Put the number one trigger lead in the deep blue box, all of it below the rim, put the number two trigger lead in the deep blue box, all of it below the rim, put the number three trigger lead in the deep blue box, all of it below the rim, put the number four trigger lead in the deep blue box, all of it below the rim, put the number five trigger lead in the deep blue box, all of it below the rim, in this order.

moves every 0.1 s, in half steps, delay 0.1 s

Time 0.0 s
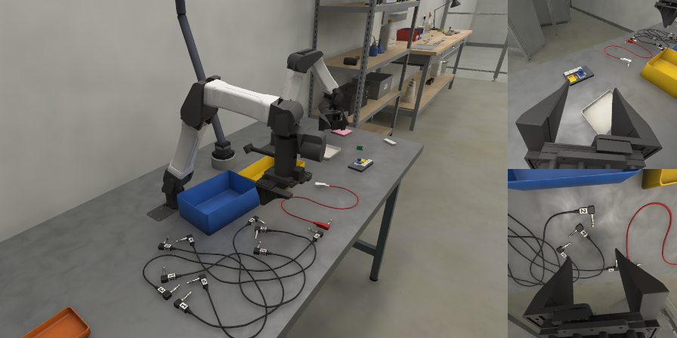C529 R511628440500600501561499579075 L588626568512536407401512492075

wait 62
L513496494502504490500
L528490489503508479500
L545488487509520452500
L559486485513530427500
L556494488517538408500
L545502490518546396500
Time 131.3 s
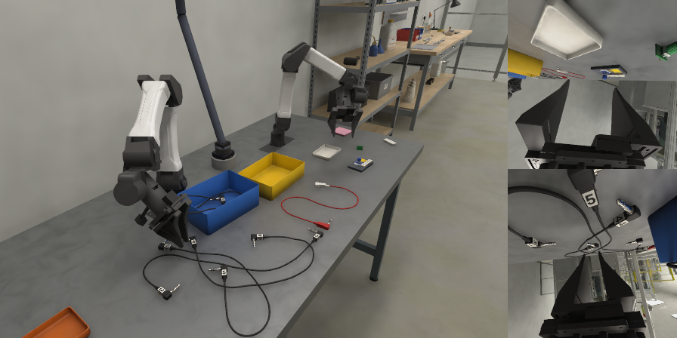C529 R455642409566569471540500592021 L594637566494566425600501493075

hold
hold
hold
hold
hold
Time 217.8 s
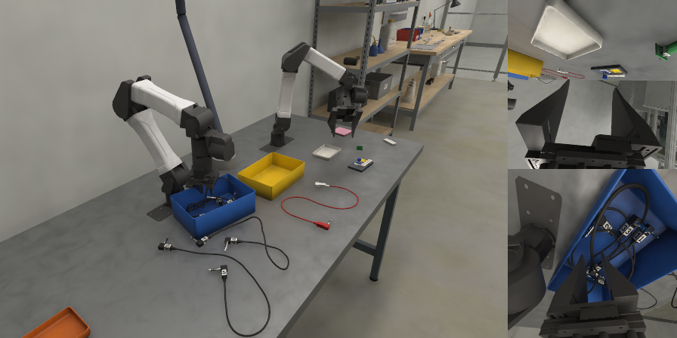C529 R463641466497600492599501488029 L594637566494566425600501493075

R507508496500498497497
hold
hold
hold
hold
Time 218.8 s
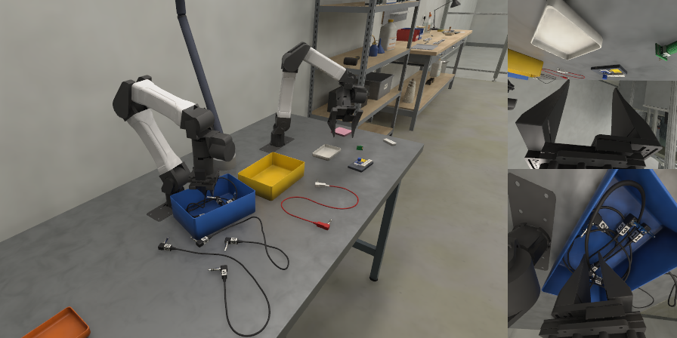C529 R464641465499600491599500488020 L594637566494566425600501493075

hold
R499506501500500500497
hold
R499506501500500500497
hold
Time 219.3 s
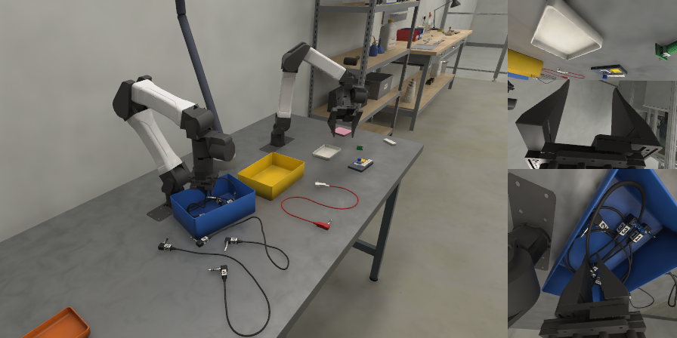C529 R464641465499600491599500488011 L594637566494566425600501493075

R499506501500500500497
hold
R500506500501500499497
hold
hold
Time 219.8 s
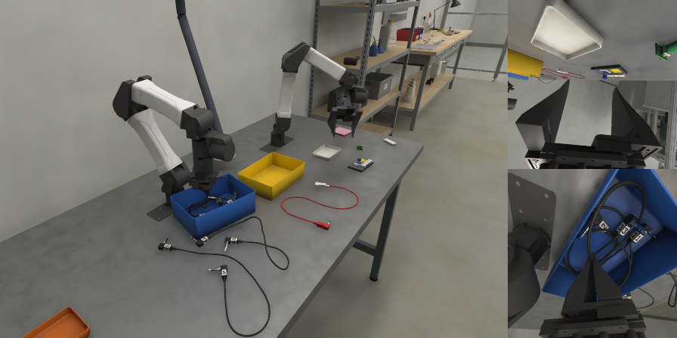C529 R464641465499600491599500488002 L594637566494566425600501493075

hold
R499506501
R499506501500500500507
hold
hold
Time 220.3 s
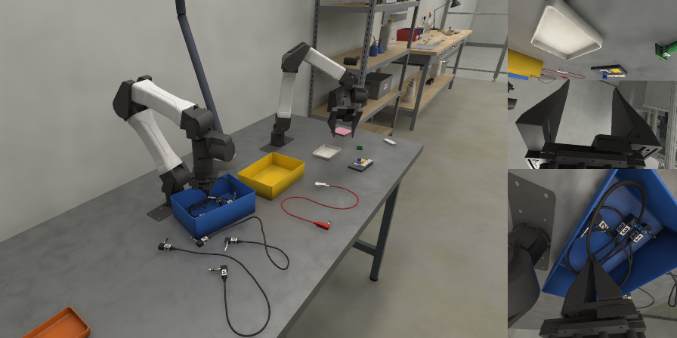C529 R464641465499600491599500488003 L594637566494566425600501493075

hold
hold
hold
R500514500500492500500
R500524500500484500500
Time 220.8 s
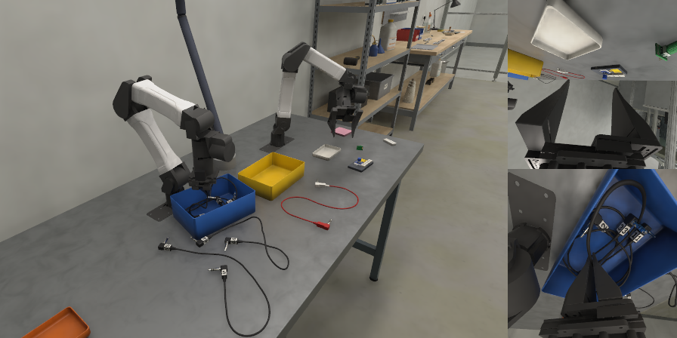C529 R464641465499600491599500488003 L594637566494566425600501493075

R500540497500468500500
R500552497500456500500
R503552497501452499500
R506544498500456497500
R509530498499466496500
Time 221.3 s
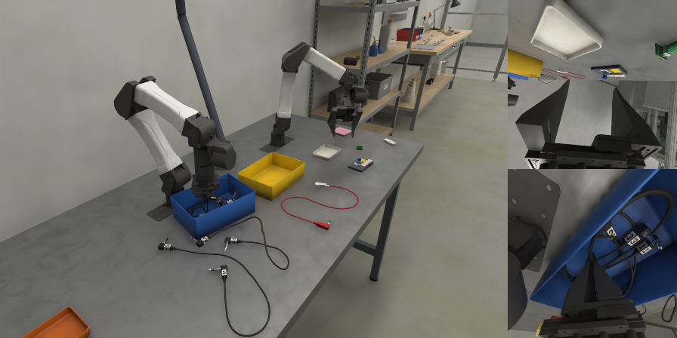C529 R463648465498600491600502504003 L594637566494566425600501493075

hold
hold
hold
hold
hold
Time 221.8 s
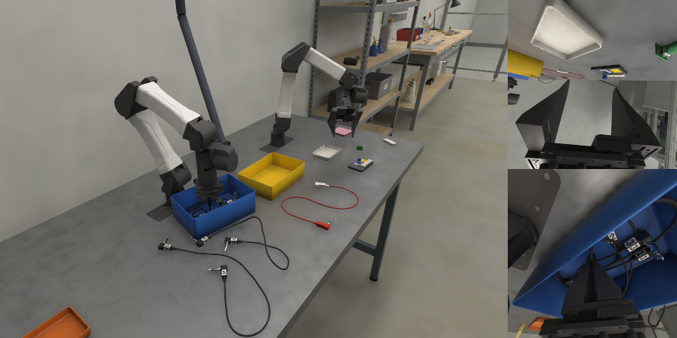C529 R464650464502599490599500515003 L594637566494566425600501493075

hold
hold
hold
hold
hold
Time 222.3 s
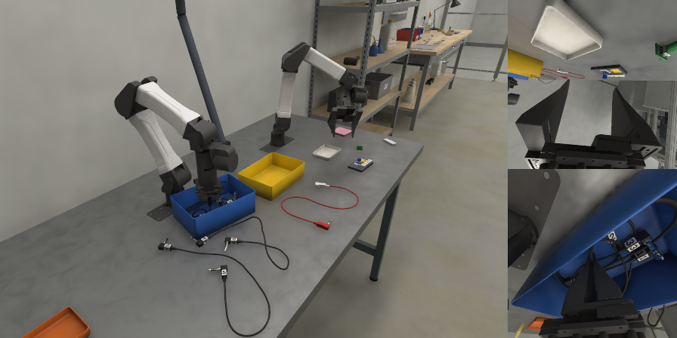C529 R464650464502599490599500515003 L594637566494566425600501493075

hold
hold
hold
hold
hold
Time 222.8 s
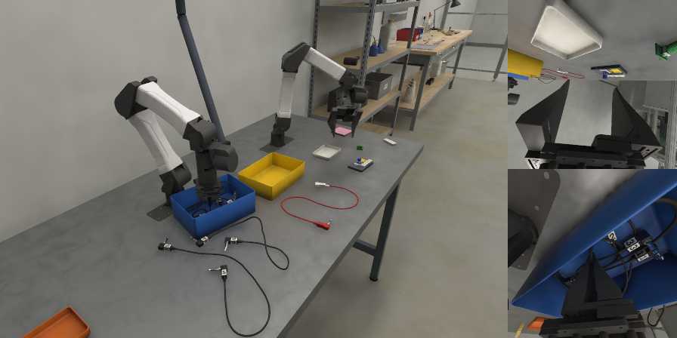C529 R464650464502599490599500515003 L594637566494566425600501493075

hold
hold
hold
hold
hold
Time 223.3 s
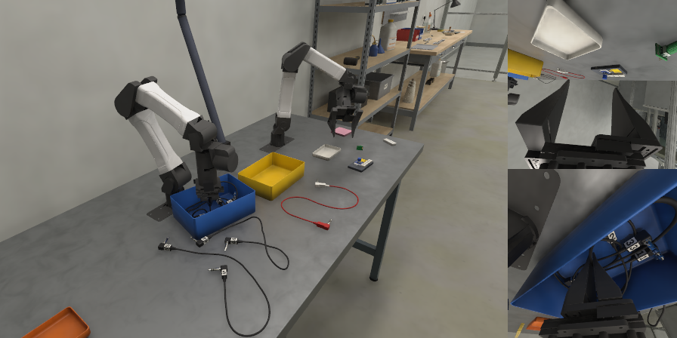C529 R464650464502599490599500515003 L594637566494566425600501493075

hold
hold
hold
hold
hold
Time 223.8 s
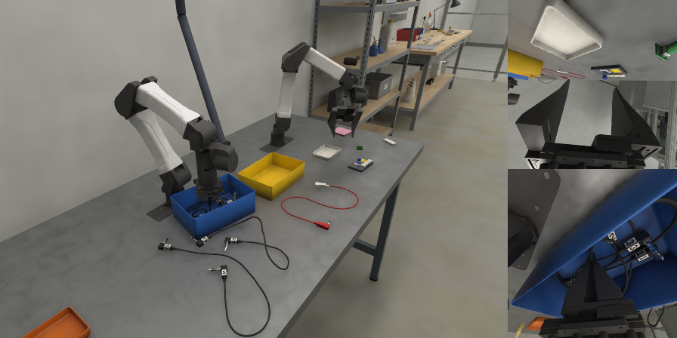C529 R464650464502599490599500515003 L594637566494566425600501493075

hold
hold
hold
hold
hold
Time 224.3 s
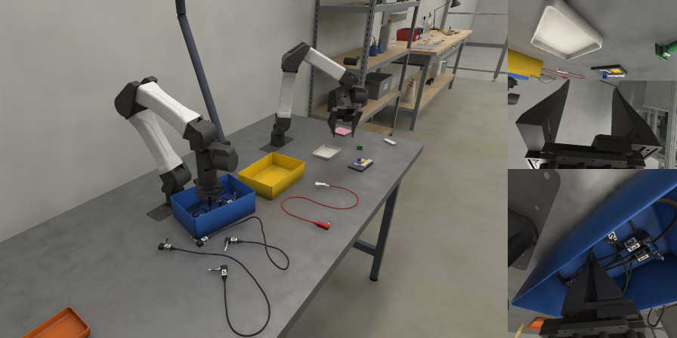C529 R464650464502599490599500515003 L594637566494566425600501493075

hold
hold
hold
hold
hold
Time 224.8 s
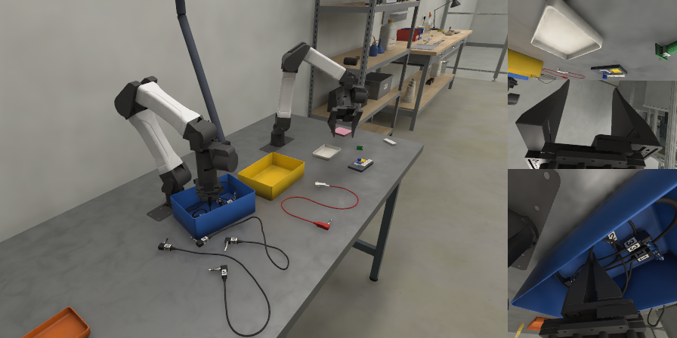C529 R464650464502599490599500515003 L594637566494566425600501493075

hold
hold
hold
hold
hold
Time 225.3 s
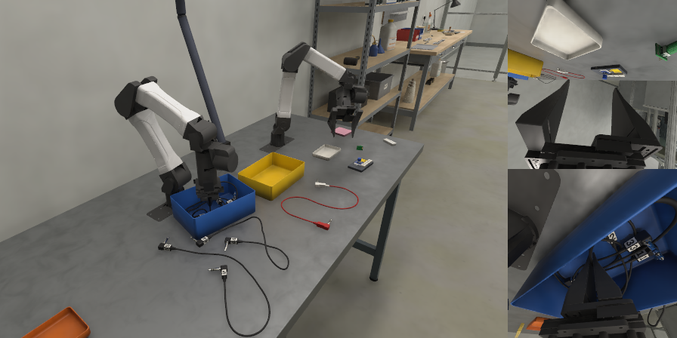C529 R464650464502599490599500515003 L594637566494566425600501493075

hold
hold
R498506504503496500520
hold
hold
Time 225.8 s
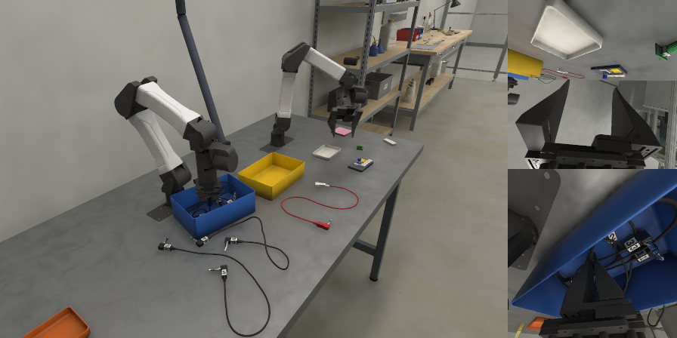C529 R464650464502599490599500515023 L594637566494566425600501493075

hold
R500500506503500500506
R501488504503506500500
R503468503503514500513
R508440501503526500500
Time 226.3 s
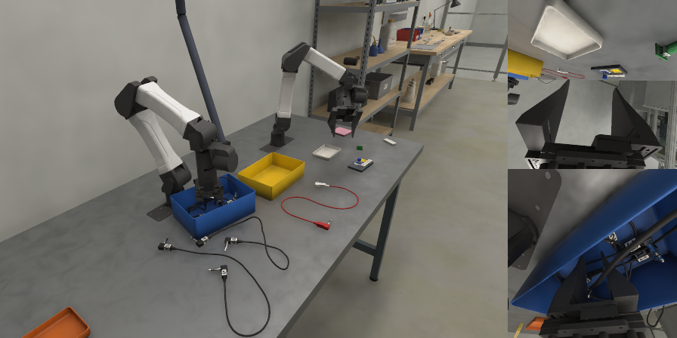C529 R464650464501600490599501514042 L594637566494566425600501493075

R516410497499532499506
R520388493496534498500
R513388494496532501500
R500408497497526505500
R489438502
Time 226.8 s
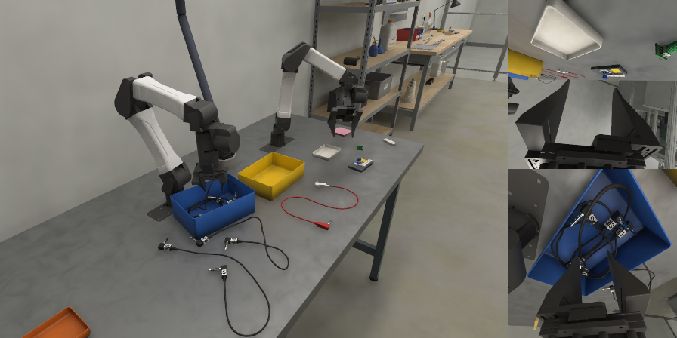C529 R470632462505599487600495499048 L594637566494566425600501493075

hold
R481486506502508511503
hold
hold
hold
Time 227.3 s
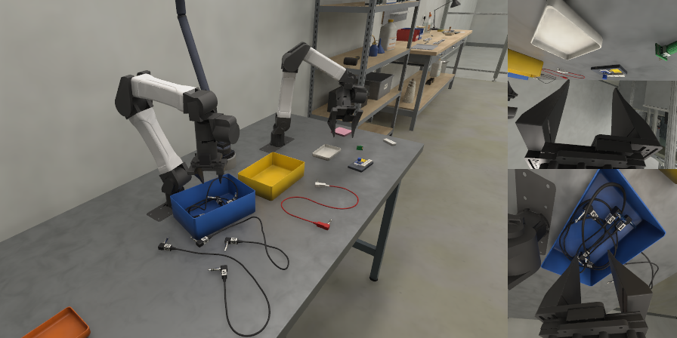C529 R467628463500599488600500494051 L594637566494566425600501493075

hold
hold
hold
hold
hold
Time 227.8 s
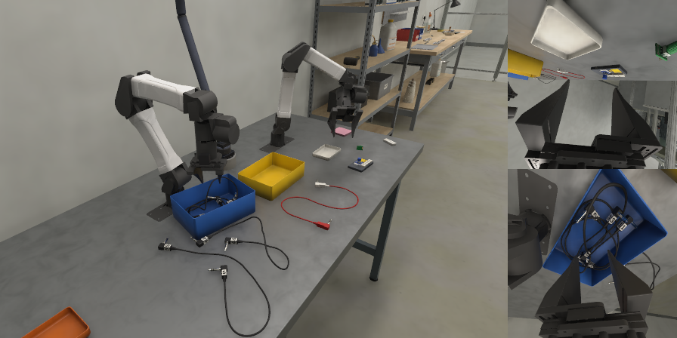C529 R467628463499599488600500494051 L594637566494566425600501493075

hold
hold
hold
hold
hold
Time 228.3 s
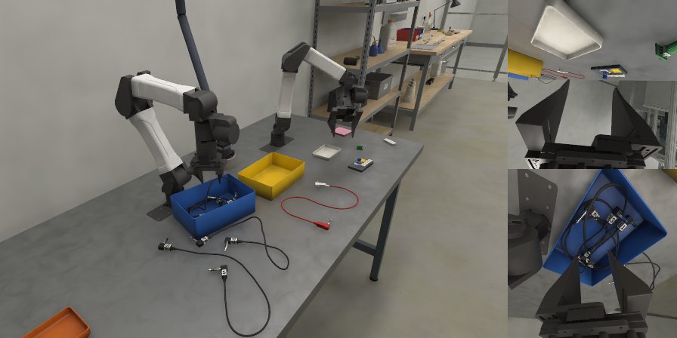C529 R467628463499599488600500494051 L594637566494566425600501493075

hold
hold
hold
hold
hold
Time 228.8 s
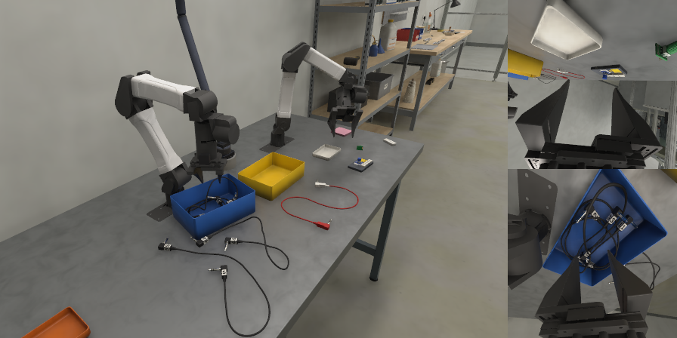C529 R467628463499599488600500494051 L594637566494566425600501493075

hold
hold
hold
hold
hold
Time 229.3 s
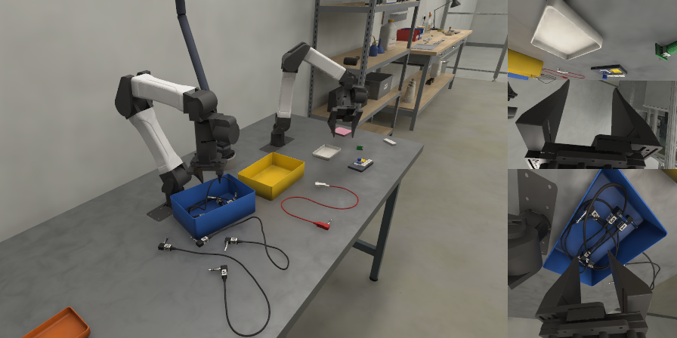C529 R467628463499599488600500494051 L594637566494566425600501493075

hold
hold
hold
hold
hold
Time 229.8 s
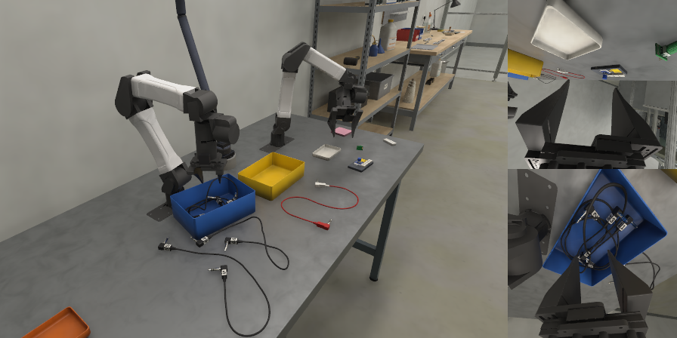C529 R467628463499599488600500494051 L594637566494566425600501493075

hold
hold
hold
hold
hold
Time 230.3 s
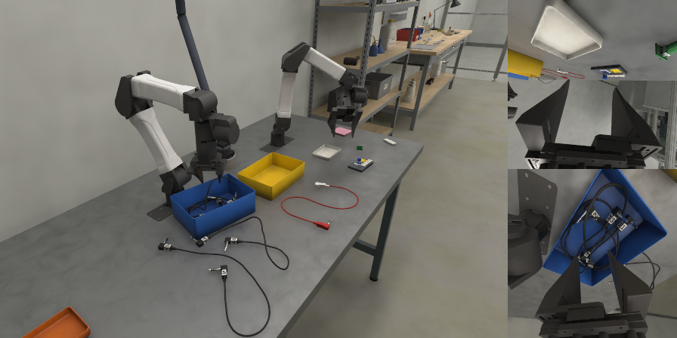C529 R467628463499599488600500494051 L594637566494566425600501493075

hold
hold
hold
hold
hold
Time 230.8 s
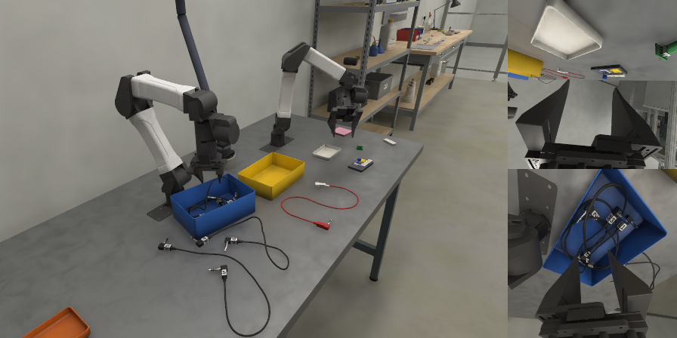C529 R467628463499599488600500494051 L594637566494566425600501493075

hold
hold
hold
hold
hold
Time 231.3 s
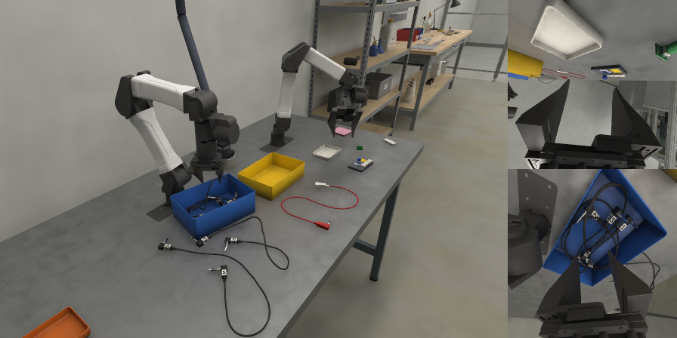C529 R467628463499599488600500494051 L594637566494566425600501493075

hold
hold
hold
hold
hold
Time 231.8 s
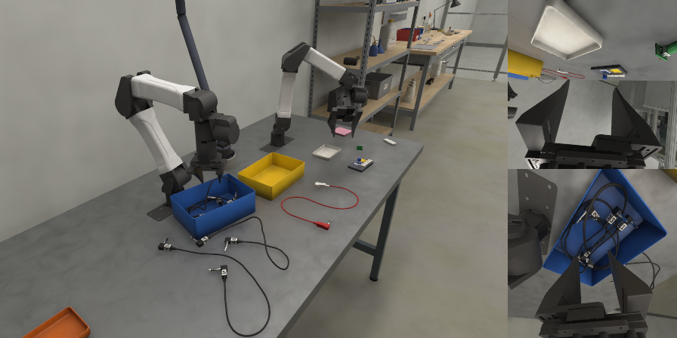C529 R467628463499599488600500494051 L594637566494566425600501493075

hold
hold
hold
R511496501500504500496
R522498504500506500487
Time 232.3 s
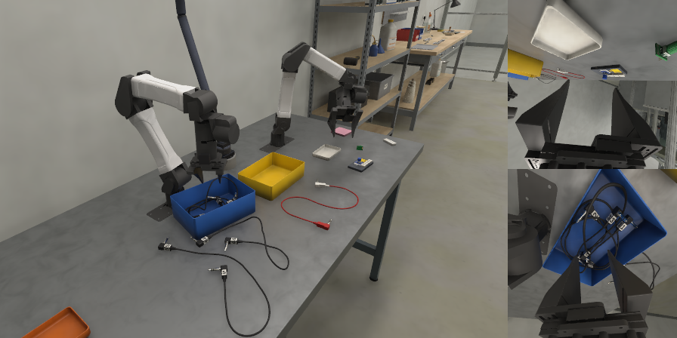C529 R467628463499599488600500494051 L594637566494566425600501493075

R545504511503514500500
R567508516504522499491
R587512517504532496500
R598514517503538492497
R594510516502538490500
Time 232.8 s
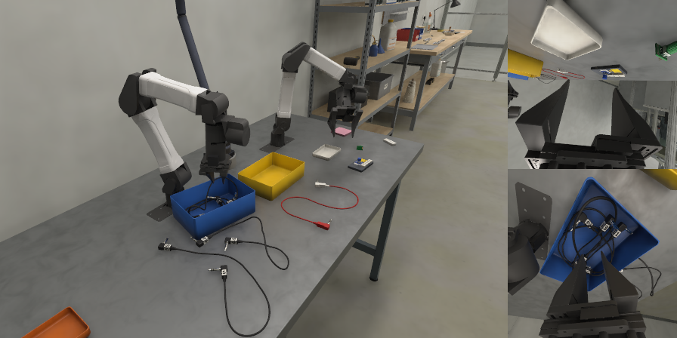C529 R475631466494599492599504486026 L594637566494566425600501493075

R580506515502534490500
R559500509
hold
R525494502502512493500
hold
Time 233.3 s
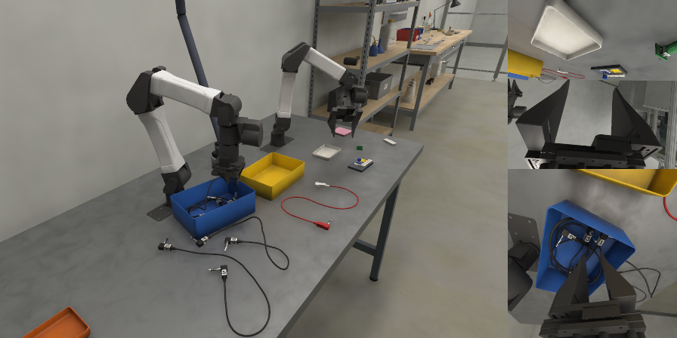C529 R483632468496600493597502474026 L594637566494566425600501493075

hold
hold
hold
hold
hold
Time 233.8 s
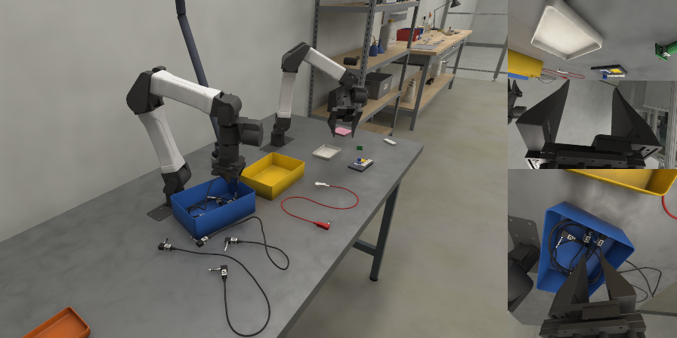C529 R484632468496600493596502472026 L594637566494566425600501493075

hold
hold
hold
hold
hold
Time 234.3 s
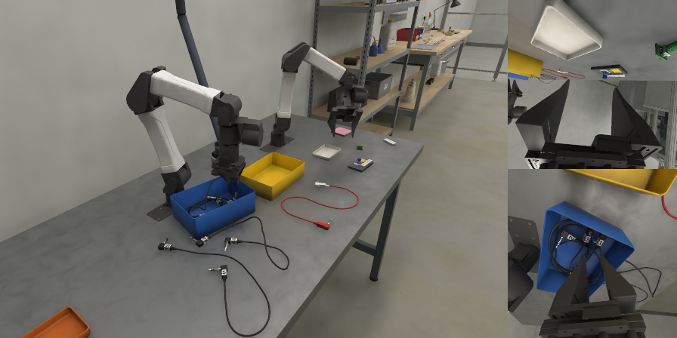C529 R484632468496600493596502472026 L594637566494566425600501493075

hold
hold
hold
hold
hold
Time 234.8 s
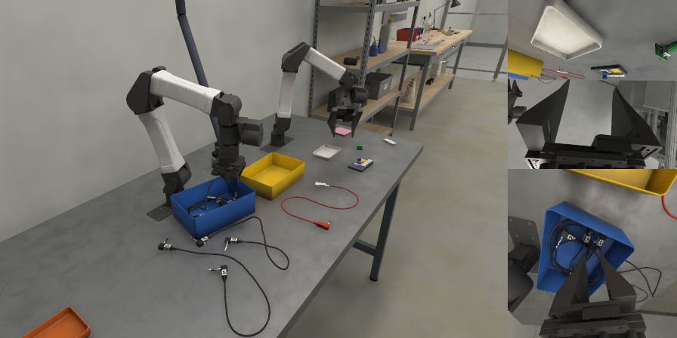C529 R484632468496600493596502472026 L594637566494566425600501493075

hold
hold
hold
hold
hold
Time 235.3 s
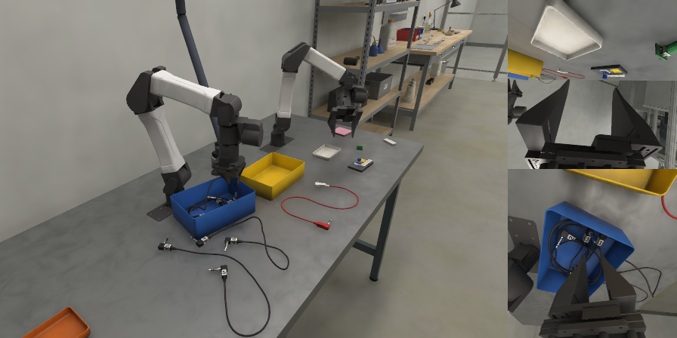C529 R484632468496600493596502472026 L594637566494566425600501493075

hold
hold
hold
hold
hold
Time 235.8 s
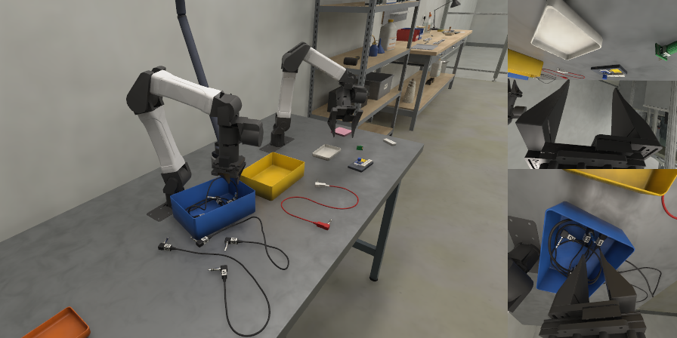C529 R484632468496600493596502472026 L594637566494566425600501493075

hold
hold
hold
hold
hold
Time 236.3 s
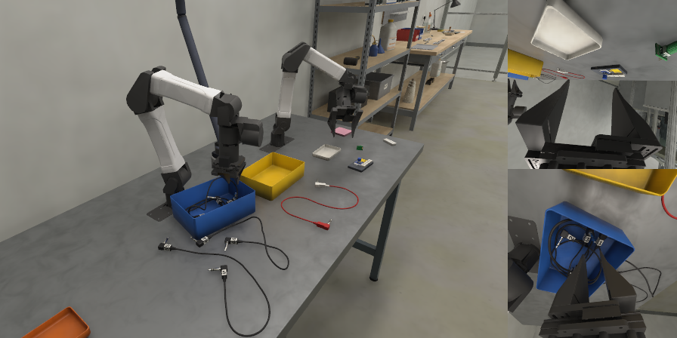C529 R484632468496600493596502472026 L594637566494566425600501493075

hold
hold
hold
hold
R515504502506508492500
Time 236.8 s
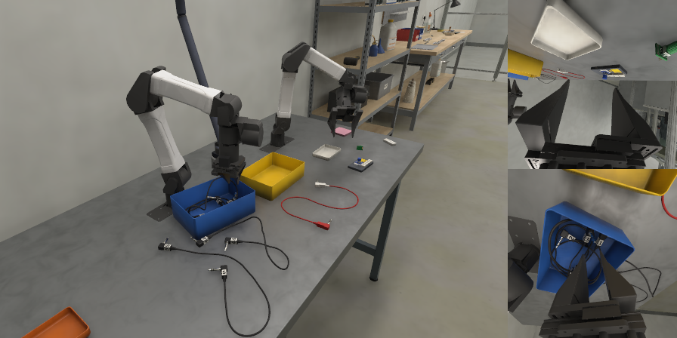C529 R484632468496600493596502472026 L594637566494566425600501493075

R517514501513514488497
R515530502524524484500
R511550504531530483500
R511560509531528486500
R516560512525522486500
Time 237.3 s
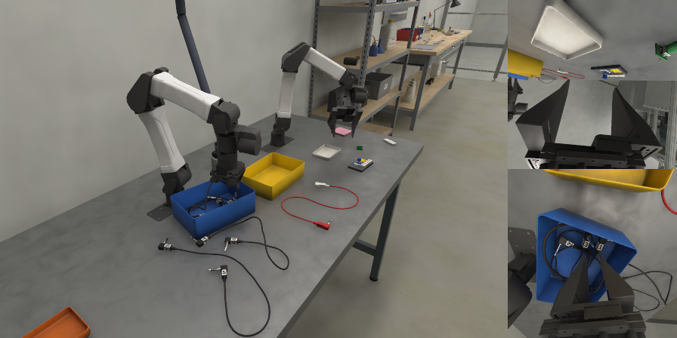C529 R484637467498600502593502462023 L594637566494566425600501493075

R522552513518516487500
R522544510512512489500
R519532507
hold
hold
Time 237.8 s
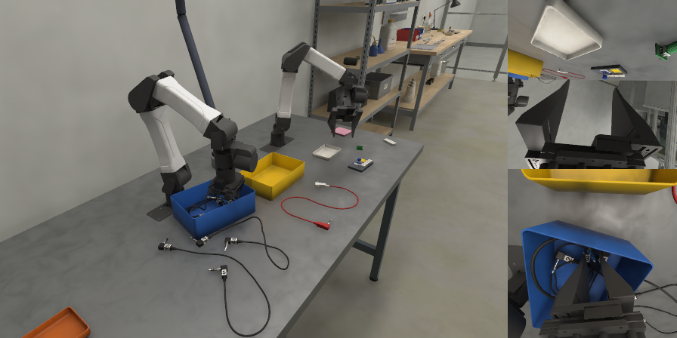C529 R485646469503599511590502456023 L594637566494566425600501493075

R508508501503504497497
hold
R503508503503504500497
hold
R500506503504504502497
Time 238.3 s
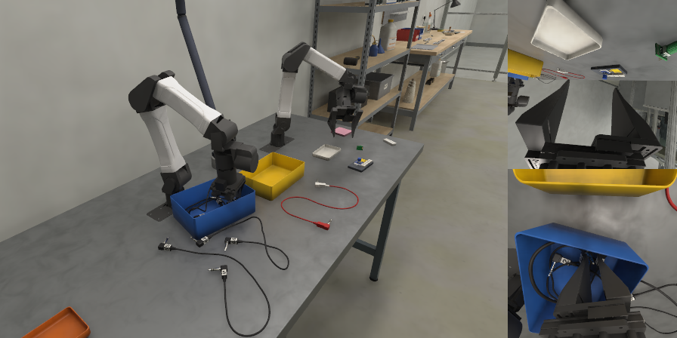C529 R486646469505599510589500455017 L594637566494566425600501493075

hold
R498506504504502502497
hold
R500506503503502500497
hold
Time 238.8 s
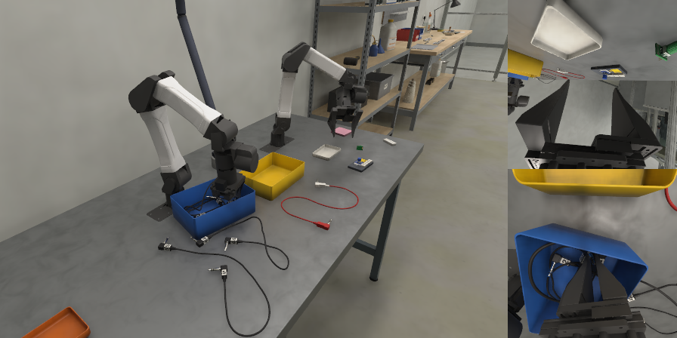C529 R486646469505599511589500455006 L594637566494566425600501493075

R500506503503502500497
hold
hold
R500506503503502500507
hold
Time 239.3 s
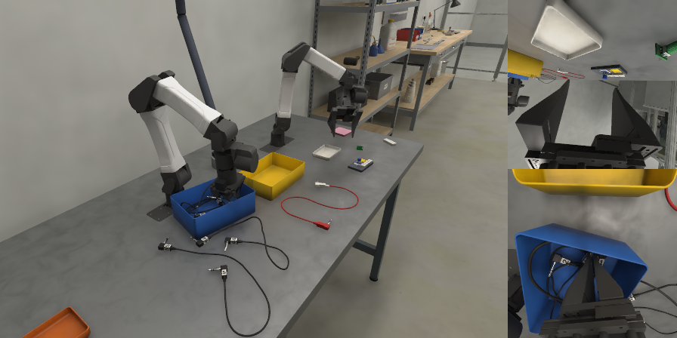C529 R486646469505599511589500455005 L594637566494566425600501493075

hold
hold
hold
hold
R500498503503504500500
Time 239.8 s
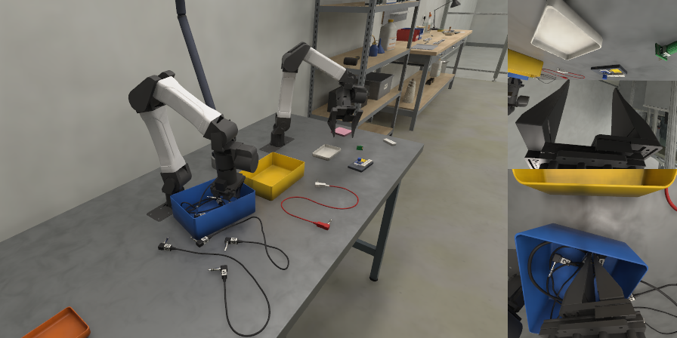C529 R486646469505599511589500455005 L594637566494566425600501493075

R500488503503508500500
R500470503504512499500
R501452501503518497500
R507438499503526495500
R512436495503534492500
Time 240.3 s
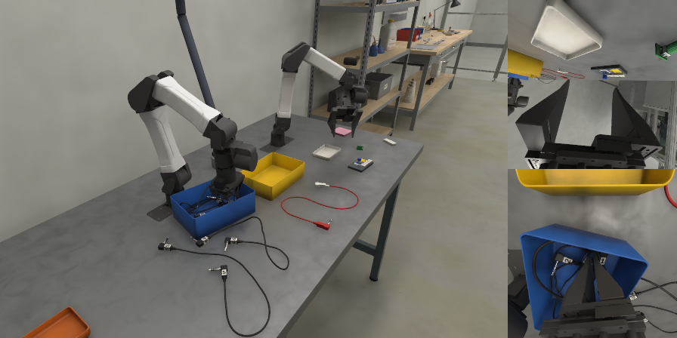C529 R486644469505599511587501452005 L594637566494566425600501493075

R515454492505542493500
R515474490507548496500
R515488490509546498500
R518492490507540496500
R515494492504530496500
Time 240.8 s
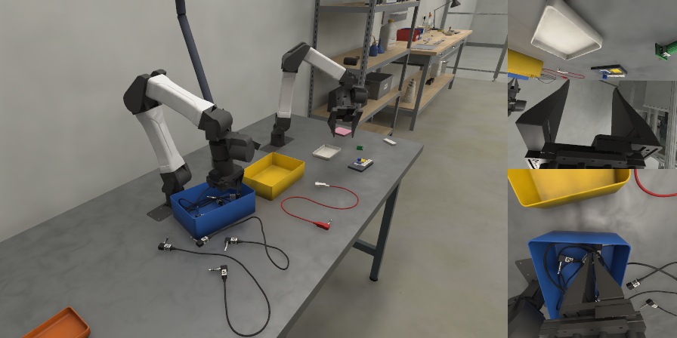C529 R488638467510599510575500434005 L594637566494566425600501493075

hold
hold
hold
hold
hold
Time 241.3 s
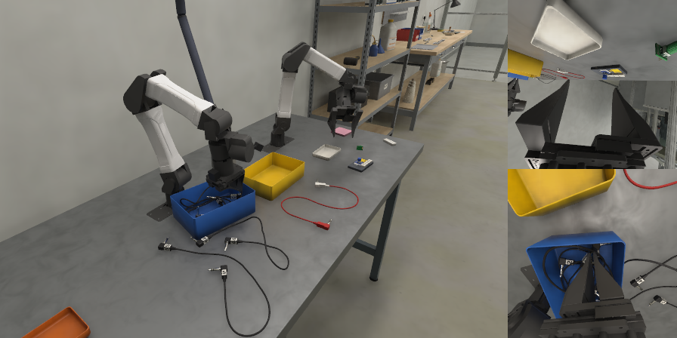C529 R489638466510599510569500428005 L594637566494566425600501493075

hold
hold
hold
hold
hold
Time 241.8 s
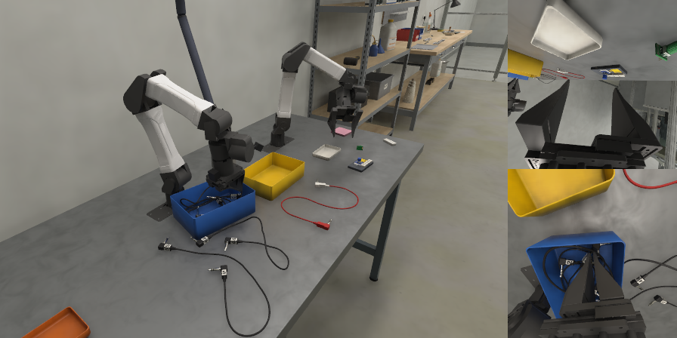C529 R489638466510599510569500427005 L594637566494566425600501493075

hold
hold
hold
hold
hold
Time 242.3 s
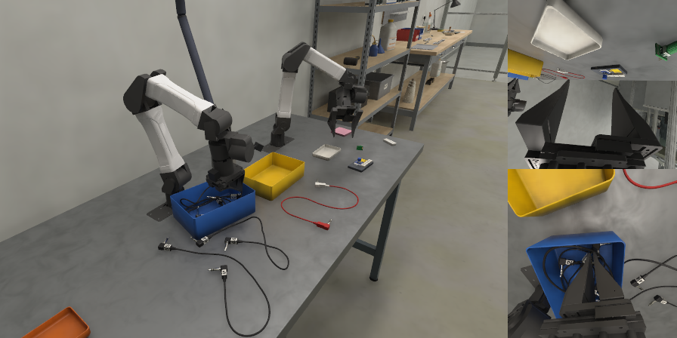C529 R489638466510599510569500427005 L594637566494566425600501493075

hold
hold
hold
hold
hold
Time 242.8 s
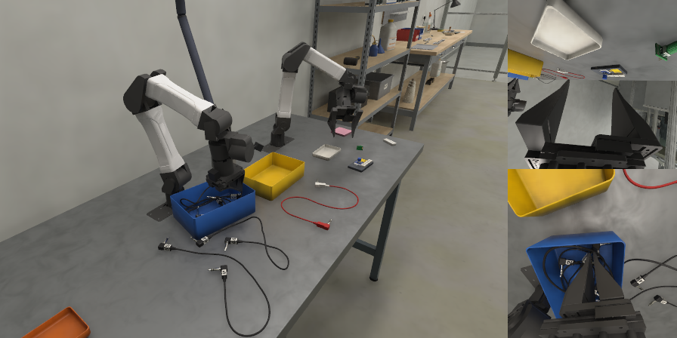C529 R489638466510599510569500427005 L594637566494566425600501493075

hold
hold
hold
hold
hold
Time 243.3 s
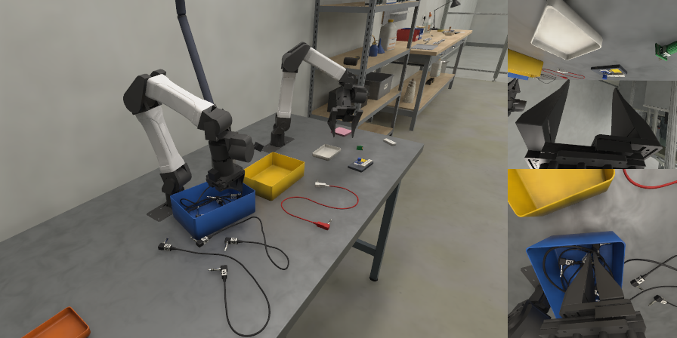C529 R489638466510599510569500427005 L594637566494566425600501493075

hold
hold
hold
hold
hold
